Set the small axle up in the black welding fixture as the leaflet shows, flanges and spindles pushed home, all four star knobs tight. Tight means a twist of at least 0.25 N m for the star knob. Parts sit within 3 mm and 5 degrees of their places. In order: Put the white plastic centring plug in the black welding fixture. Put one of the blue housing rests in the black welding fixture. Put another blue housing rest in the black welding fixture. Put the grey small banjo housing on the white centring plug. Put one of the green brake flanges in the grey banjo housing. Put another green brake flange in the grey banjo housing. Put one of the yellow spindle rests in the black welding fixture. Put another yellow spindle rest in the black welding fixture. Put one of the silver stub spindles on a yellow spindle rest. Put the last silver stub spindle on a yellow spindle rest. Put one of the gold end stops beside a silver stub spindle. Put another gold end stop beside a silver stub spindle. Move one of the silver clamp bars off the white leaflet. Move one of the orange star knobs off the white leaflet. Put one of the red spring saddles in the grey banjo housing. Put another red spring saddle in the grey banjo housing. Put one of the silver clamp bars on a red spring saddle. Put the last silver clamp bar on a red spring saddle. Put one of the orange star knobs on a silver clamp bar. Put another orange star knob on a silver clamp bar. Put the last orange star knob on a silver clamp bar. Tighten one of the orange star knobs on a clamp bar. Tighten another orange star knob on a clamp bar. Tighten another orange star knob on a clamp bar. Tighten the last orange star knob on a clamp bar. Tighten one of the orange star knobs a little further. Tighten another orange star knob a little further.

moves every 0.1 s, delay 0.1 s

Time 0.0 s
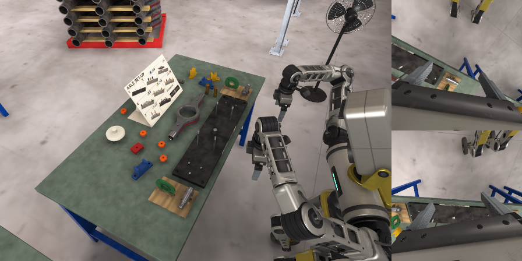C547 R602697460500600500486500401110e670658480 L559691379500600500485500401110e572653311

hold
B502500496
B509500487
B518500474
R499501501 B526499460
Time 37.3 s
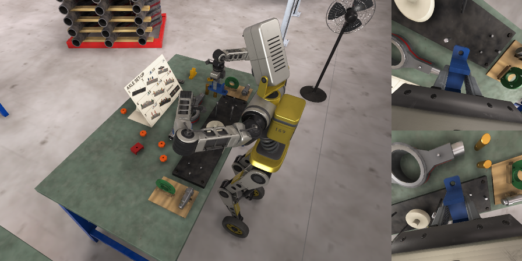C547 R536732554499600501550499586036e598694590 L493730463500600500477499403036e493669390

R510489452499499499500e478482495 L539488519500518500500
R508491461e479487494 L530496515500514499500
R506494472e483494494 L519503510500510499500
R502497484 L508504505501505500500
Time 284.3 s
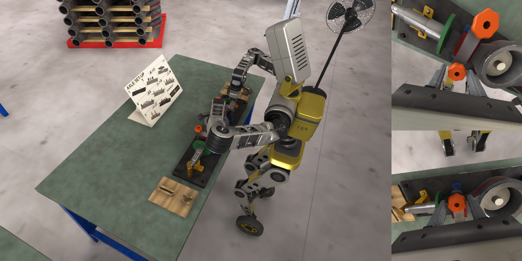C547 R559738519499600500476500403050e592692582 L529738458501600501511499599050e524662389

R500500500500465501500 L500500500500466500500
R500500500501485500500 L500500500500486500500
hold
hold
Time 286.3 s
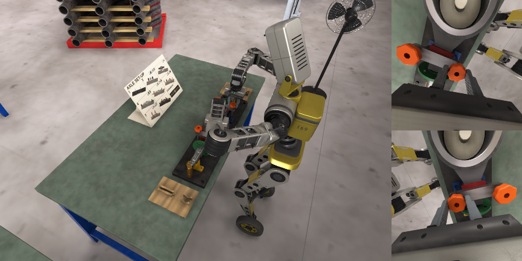C547 R559738519499600500420499559039e592693582 L529738458501600500590500456040e523667388

R501500501500550501500 L500500500500549500500
R501500501500550501500e501498501 L500500499500548500500
R501500501500551500500 L500500499500548500500e500501499
R501500500500551500500 L500500499500549500500
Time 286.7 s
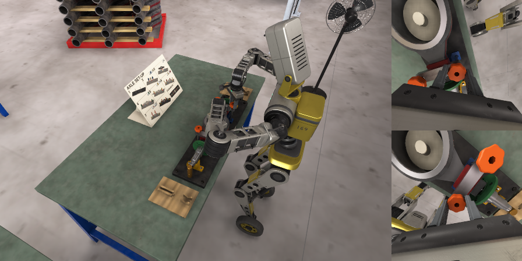C547 R559738519499600500473500596039e592693583 L529738458501600500545500411039e522668388

R501500500500550500500 L500500500501549500500
R501500500500550500500 L500500500501549500500
R501500500499550500500 L500500500501549500500e500502499
R501500500499550500500 L500500500501549500500
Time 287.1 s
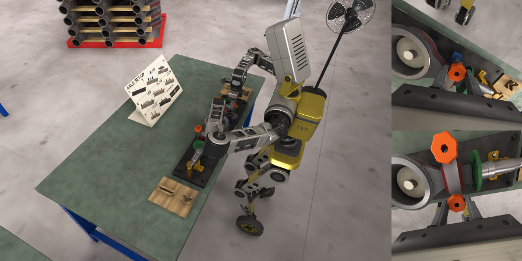C547 R559739519499600501548500588039e592692582 L529738458501600500473500404039e522670388

R501500500499550500500 L500500500501549500500
R501500500499550501500 L500500500501548500500e500503497
R501500500499550501500 L500500500501548500500
R501500500499546501500 L500500500501544500500
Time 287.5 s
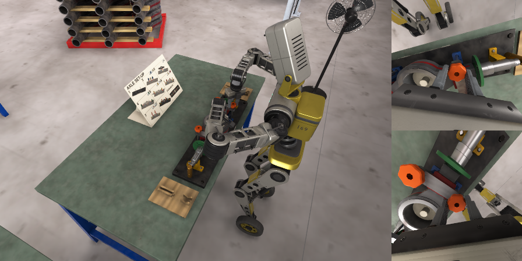C547 R559739519500600501595500530039e592693582 L529738458500600500415500447039e521671388

R500500499499522501500 L500500500501521499500
R500500500499493501511 L500500500501493499511e502496499
R500500500499470501500 L500500500500471499500
R500500500500456501500e502497502 L500500500500457499500
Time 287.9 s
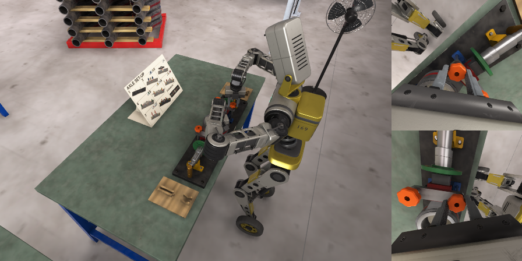C547 R559739519500600501600500498047e592693582 L529739458500600500403500476050e522671387

R500500499500451500500 L500500500500452500500
R500500499500450500500 L500500500500452500500
R500499500500450500500 L500500500500452500500e500496501
R500500501501450500500 L500500500500451499500
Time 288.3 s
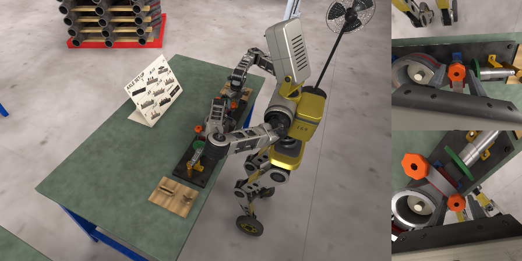C547 R559739519499600500577500564050e592692582 L529739458500600500440500420050e522671387

R500500500501450500500 L500500500500452499500
R500500500501449500500 L500500500499452500500e500497501
R500500500500449500500 L500500500499451500500
R500500500500450500500 L501500500500451500500e501496501
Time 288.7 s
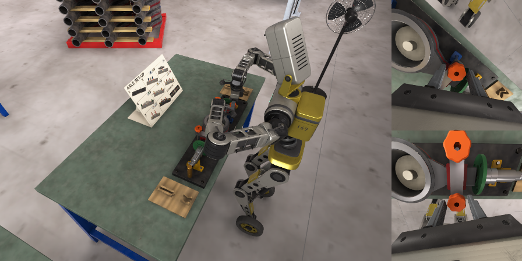C547 R559739519499600501501499600050e592692582 L529739458501600500519500402050e522669388

R500500500500450500500 L500500500500452500500
R500500500501450500500 L500500500500452500500e501496501
R500500500501450500500 L500500500500452500500
R500500500501450500500 L500500500500452500500e502494501
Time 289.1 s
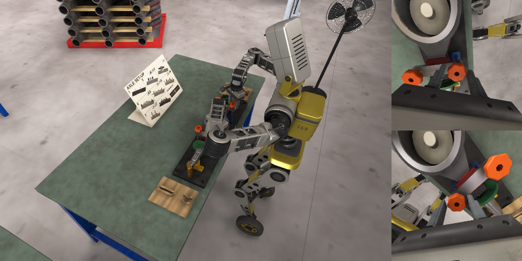C547 R559739519499600501439499579050e592692582 L529739458501600500575499434050e522668388

R500500500500450500500 L500500500500451500500
R500500500500450500500 L500499500500451500500
R500500500501450500500 L500500500500452499500
R500500500501450500500e500496500 L500500500499452499500e500496502
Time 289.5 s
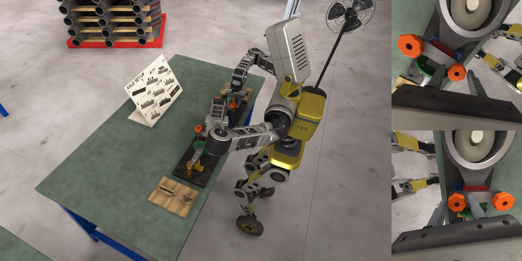C547 R559739519498600500401498515050e592693583 L529738458501600500600499501050e523666388

R500500500501450499500 L500500500499451500500
R500500500501450499500 L500500500500451500500
R500500500500450500500 L500500500500452500500e502495501
R500500500500450500500 L500500500499452500500
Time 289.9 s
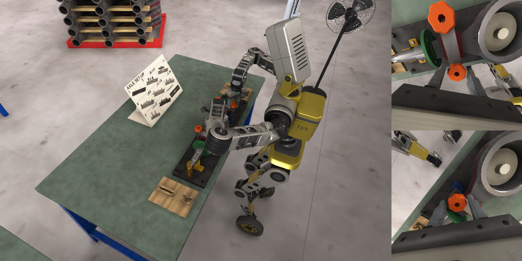C547 R559739519499600501418499442050e592692582 L529739458501600501573499569050e523665388

R500500500500450500500 L500500500499452500500
R500500500501450500500 L500500500500451500500e501495501
R500500500501450500500 L500500500500451500500
R500500500501453500500 L500500500500455500500
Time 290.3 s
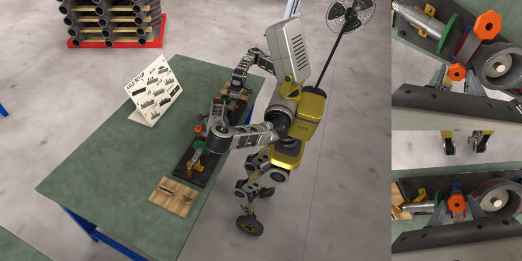C547 R559739519499600500481500402050e592692583 L529739458501600501507499600050e524663389

R500500500500471500500 L500500500500472500500
R500500500500490500500
hold
hold
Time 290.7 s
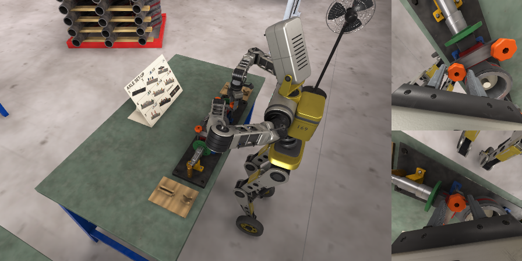C547 R559738519499600500526500403050e593692583 L529738458501600501465499594050e524662389

R500500500500508500460 L500500500500508500460
R500500500500518500460 L500500500500518500460e501498501
R500500500500532499460 L500500500500531500460
R500500500499544499490 L500500500500542500490
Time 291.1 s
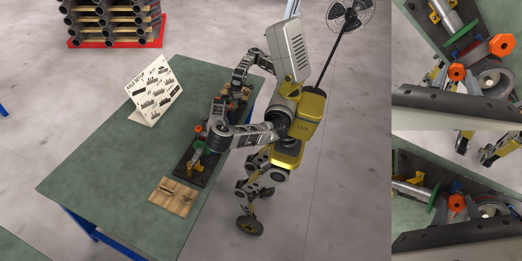C547 R559739519498600500513500401040e592693583 L529738458501600501477499597040e524662389

R500500500499549500490e502497502 L500500500500547501490
R500500500499550500490 L500500500500549501490
R500500500499550500500 L500500500500549500500
R500500500499550500500 L500500500501549500500e501502498
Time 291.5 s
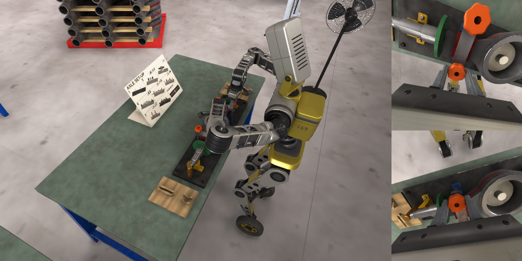C547 R559739519499600501445500416039e592692582 L529738458500600500544499590040e523664389

R500500500498550500500 L500500500501549501500
R500500501498551501500 L500500500501548501500
R500500501499551501500 L500500500501548500500
R500500501499550501500 L500500500500549500500e499503498
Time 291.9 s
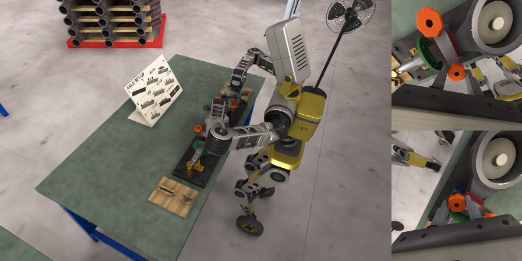C547 R559739519500600500403500478039e592692582 L529739458500600501593499537040e523665388

R500500501499550501500 L500500500501549501500
R500500501499551501500 L500500500501549501500
R501500501499551501500e503498502 L500500500501548501500e500503499
R501500501499550501500 L500500500501548501500
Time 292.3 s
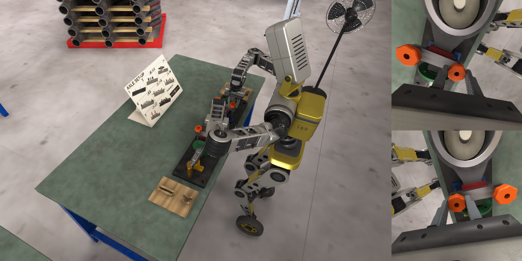C547 R559739519500600500414500552039e592693582 L529739458501600501593500464040e523667388

R501500501500550501500 L500500500501549501500
R501500500500550500500 L500500500501549501500e500503499
R501500500499550500500 L500500500501549501500
R501500500499550500500 L500500500501549501500
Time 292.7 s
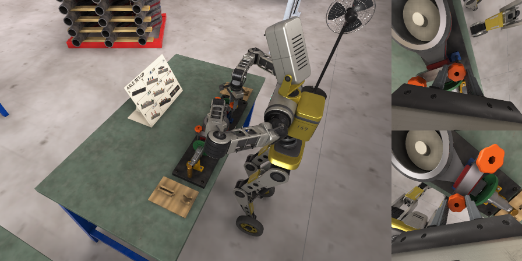C547 R559739519498600499474500597039e593692583 L529739458501600501544500410040e522668388

R501500500499550500500 L500500500502548501500e501503498
R501500500499550500500 L500500500502548501500
R501500500498550500500e502499501 L500500500502549501500
R501500500498550500500 L500500500501549500500
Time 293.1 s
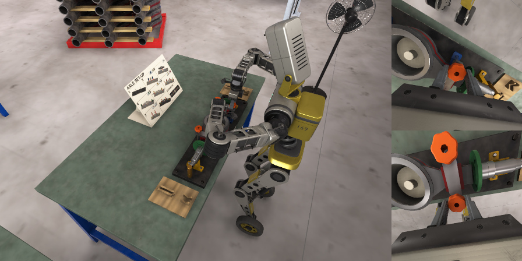C547 R559739519498600501548500588039e592693582 L529739458501600500472501404040e522670387

R501500499498551500500 L500500500501549500500
R501500499498551501500 L500500500501548500500e501501498
R501500499498550501500 L500500500501548500500
R500500499498545501500 L500500500501544500500
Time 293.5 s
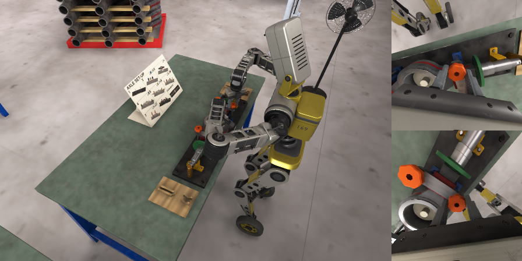C547 R559739519499600501596501529039e592693582 L529739458501600500415501448040e522671387

R500500499498521501500 L500500500501521500500
R500500499499493501511e503497503 L500500500501493499510
R500500499499470501500 L500500500501471499500
R500500500500456501500 L500500500500457499500e501497499
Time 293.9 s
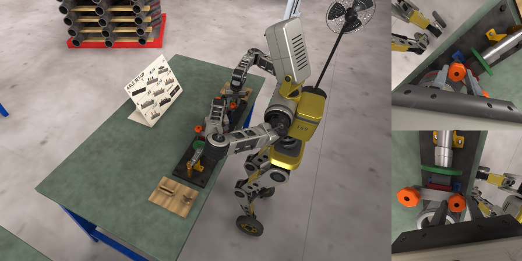C547 R559739519499600501600501498050e592693582 L529739458501600500403501477041e522672387

R500500500500451501500 L500500500500452499500
R500500500500450501500 L500500500500452500500
R500500500501450500500 L501500500500452500500e501496500
R500500500501450500500 L500500500500451499500
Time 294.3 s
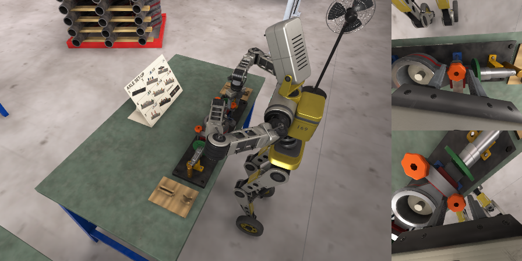C547 R559739519498600499577502564050e593693583 L529739458501600501440501420050e522671387

R500500500501450500500 L500500500500451499500
R500500500500450500500 L500501500500452499500e501496501
R500500500500450500500 L500500500499452500500
R500500500501450501500 L500499500499451500500
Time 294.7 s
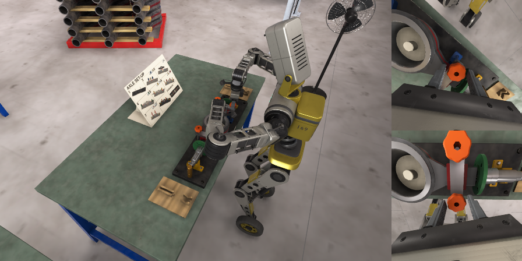C547 R559739519499600499511501599050e593693583 L529739458501600502510502400050e522669387

R500500500501450501500 L500500500500452500500
R500500500501449500500 L500500500500452500500e501495500
R500500500501450500500 L500500500500451499500
R500500500500450500500 L500500501500451499500
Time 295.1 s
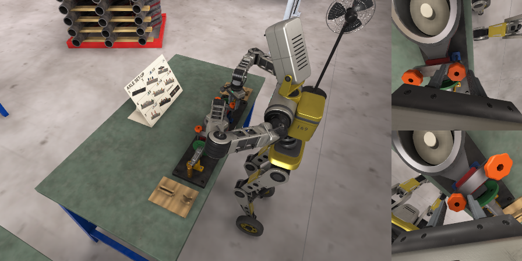C547 R559739519498600500439499579050e593693583 L529739458500600501574501433050e523668387

R500500500500450500500e500497500 L500500500500452500500e501496501
R500500500501450500500 L500500500499452500500
R500500500501450500500 L500500500500452499500
R500500500501450500500 L500500500500452500500e501495501
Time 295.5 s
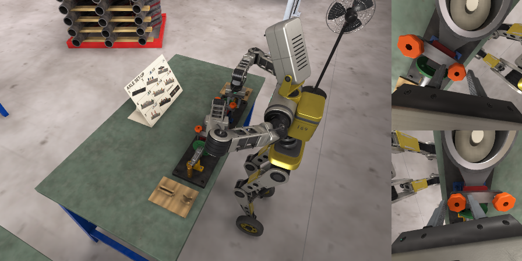C547 R559739519499600500401499515050e593692583 L529739458500600501600500501050e523666388

R500500500500450500500 L500500499499451500500
R500500500500449500500 L500500500500451500500
R500500500501450500500 L500500500500452499500e501496501
R500500500501450500500 L500500500500452499500
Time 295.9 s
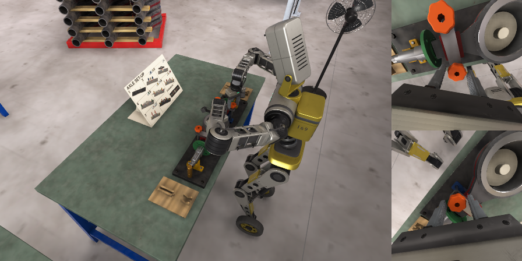C547 R559739519499600499418499442050e593693583 L529739458500600501573499568050e523665388

R500500500501450500500 L500500500499452500500
R500500500501450500500 L500500500499452500500e501494502
R500500500500450500500 L500500500500451499500
R500500500500453500500 L500500500500455499500
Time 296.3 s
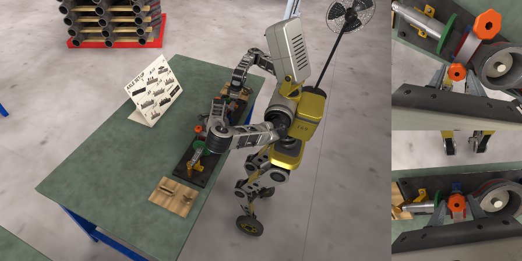C547 R559739519499600500481500402050e592693582 L529739458500600500509500600050e523663389

R500500500500471500500 L500500500500472500500
R500500500500490500500
L500500500500499500500
hold
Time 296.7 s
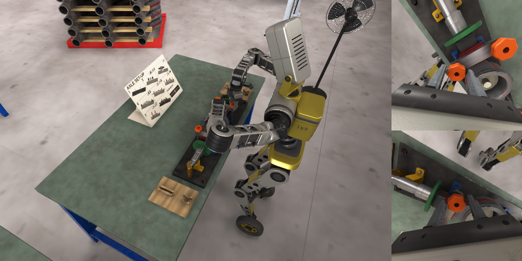C547 R559739519499600500526500403050e592693583 L529739458501600501466500594050e524662389

R500500500501502500460 L500500500500501500460
R500500500500508500460 L500500500500508500460
R500500500500517500460e501496501 L500500500500517500460e500498501
R500500500500531500490 L500500500500531500490
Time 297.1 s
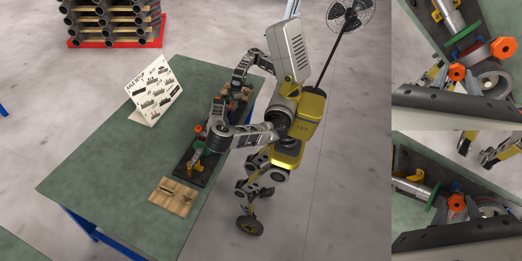C547 R559739519499600500517500402040e592692583 L529739458501600501474500597039e524662389

R500500500500544500490 L500500500500543501490
R500500500500549500490 L500500500500547501490
R500500500499550500500 L500500500500548500500e499504498
R500500500499551500500 L500500500501548500500
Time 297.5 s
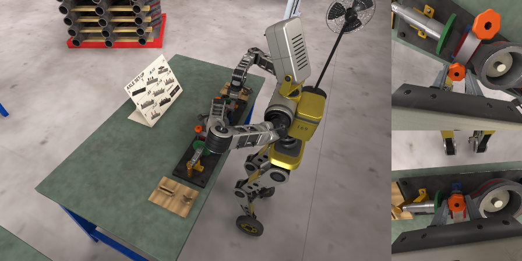C547 R559739519499600501463500407040e592692582 L529739458500600500528500596039e523664389

R500500500499551500500 L500500500501549501500e500503498
R500500500499550500500 L500500500501549501500
R500500500499550500500 L500500500501548500500
R500500500499550500500 L500500500501548500500e501502498
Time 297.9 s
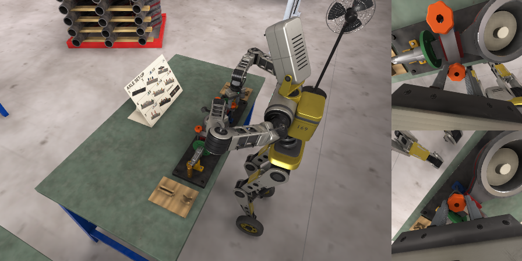C547 R559739519500600501409500459040e592692582 L529739458500600500585500552039e523665389

R500500500499550500500e502497502 L500500500501549500500
R501500500499551500500 L500500500501549500500
R501500500499551500500 L500500500501548500500
R501500500499550500500 L500500500501548501500
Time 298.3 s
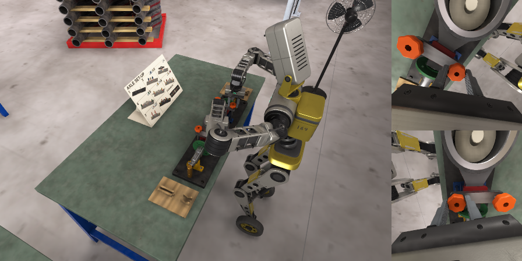C547 R559739519500600500406500534040e592692583 L529739458500600501598500481039e523667388

R501500500500550500500 L500500500501549501500e500502498
R501500500500550500500 L500500500501549501500
R501500500499550500500 L500500500501548501500
R501500500499550499500 L500500500501548501500e500503499
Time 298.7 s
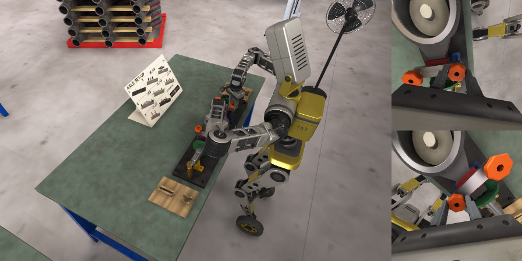C547 R559739519499600499456500590040e592692583 L529739458501600501560500420039e522668388

R501500500499550499500 L500500500501549501500
R501500500499550499500 L500500500501549501500
R501500500499550500500 L500500500502548501500e501502497
R501500500499550500500 L500500500502548501500
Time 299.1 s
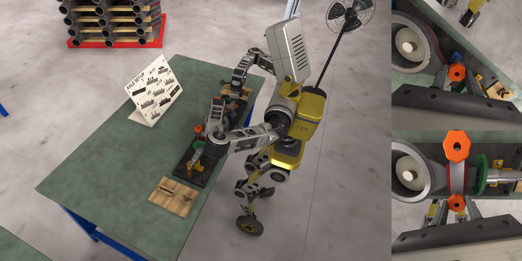C547 R559739519499600500531500595040e592692583 L529739458502600500490500400039e522670388

R501500500498550500500 L500500500502549501500
R501500500498551500500 L500500500502549500500
R501500500498551500500 L500500500501548500500e500503498
R501500500499550500500 L500500500501548500500
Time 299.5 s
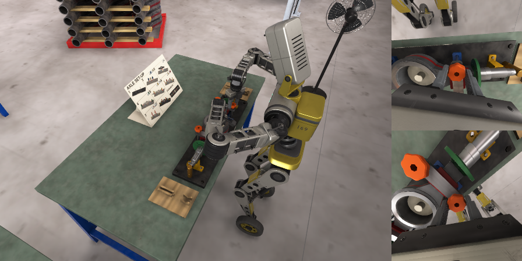C547 R559739519499600500588501547040e592693583 L529739458501600500426501433039e522671387

R501500500499545501500e501497501 L500500500502544500500e501502497
R500500499499521501500 L500500500501520500500
R500500499500493501511 L500500500501493499511
R500500499500468501500 L500500500501469499500
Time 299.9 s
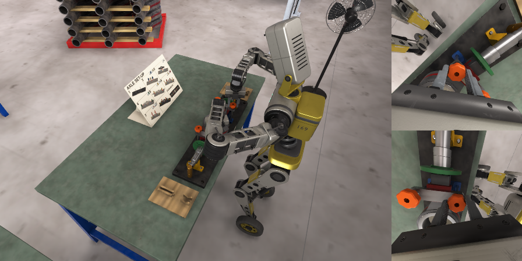C547 R559739519499600500600501491040e593692583 L529739458501600500402501482039e521671387

R500500500500452501500 L500500500500454499500e501498500
R500500500500447500500 L500500500500449499500
R500500500500446500500 L500500501500448500500e501495501
R500500500500445500500 L500500500499447500500
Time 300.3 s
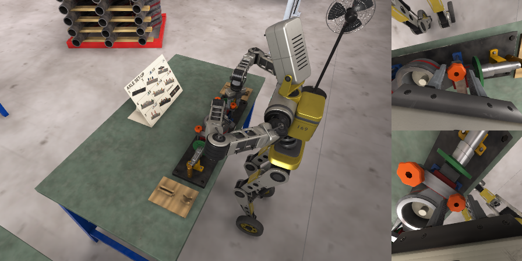C547 R559739519499600499586501551051e593692583 L529739458501600501429502429050e522671387

R500500500500446501500 L500500500499447499500
R500500500500446501500 L500500500500447499500e501497500
R500500500501446500500 L500500500500448500500
R500500500501446500500 L500500500500448500500
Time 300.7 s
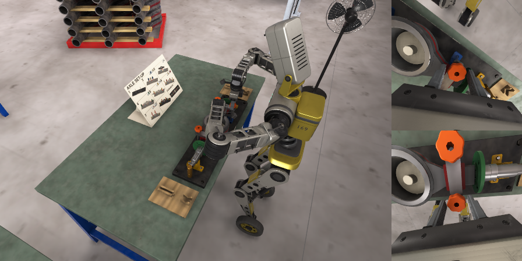C547 R559739519499600499520501598051e593693583 L529739458501600501502501400050e522669387

R500500500500445500500 L500500500500447499500e502495501
R500500500500445500500 L500500500500447499500
R500500500500446501500e501497501 L500500500499448500500
R500500500500446501500 L500500500499448500500
